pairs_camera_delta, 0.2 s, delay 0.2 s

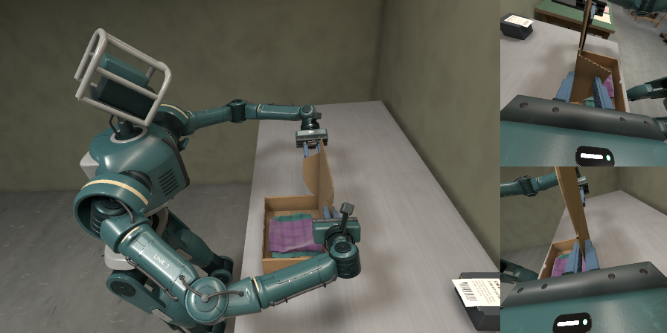R 221 124 856, 8 -38 92, 99 -6 -11, 8. L 224 -21 1071, 0 86 -51, -99 7 11, 34. Base. Camera 828, -11 -82 -56

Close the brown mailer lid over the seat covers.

R: position x=+0 y=-1 z=+1 rotation rx=+0.2 ry=+0.1 rz=+0.1 grip=-4 | L: position x=+0 y=-5 z=+7 rotation rx=+0.0 ry=+0.2 rz=+0.1 grip=-1 | base forward=+0 left=+0 turn_left=+0.0
